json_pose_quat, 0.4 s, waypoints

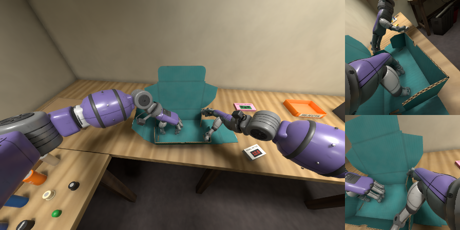R 484 -131 72, 2 71 -70, 99 -12 -10, 96, tips 15 -36 106, 22 130 107, 4 131 108, -13 131 105. L 490 8 17, 0 -1 -100, -5 100 -1, 43, tips 16 -16 124, 21 -72 125, 4 -75 125, -12 -78 121. Base. Head 0 46. Camera 161 0 474, 69 0 -72, 0 -100 0
{"right": {"position": [0.484, -0.131, 0.072], "rotation": [0.287, -0.703, -0.598, -0.258], "gripper": 0.096, "thumb": [0.015, -0.036, 0.106], "index": [0.022, 0.130, 0.107], "middle": [0.004, 0.131, 0.108], "ring": [-0.013, 0.131, 0.105]}, "left": {"position": [0.490, 0.008, 0.017], "rotation": [0.001, -0.027, 1.000, -0.005], "gripper": 0.043, "thumb": [0.016, -0.016, 0.124], "index": [0.021, -0.072, 0.125], "middle": [0.004, -0.075, 0.125], "ring": [-0.012, -0.078, 0.121]}, "base": [0.000, 0.000, 0.000], "head": [-0.001, 0.804]}

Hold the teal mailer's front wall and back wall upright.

{"right": {"position": [0.471, -0.129, 0.064], "rotation": [0.297, -0.701, -0.597, -0.253], "index": [0.019, 0.129, 0.107], "middle": [0.005, 0.129, 0.109], "ring": [-0.013, 0.130, 0.104]}, "left": {"position": [0.488, 0.009, 0.003], "rotation": [-0.001, -0.026, 1.000, -0.010], "gripper": 0.044, "thumb": [0.015, -0.018, 0.124], "index": [0.021, -0.076, 0.125], "middle": [0.004, -0.077, 0.126]}, "head": [0.000, 0.804]}
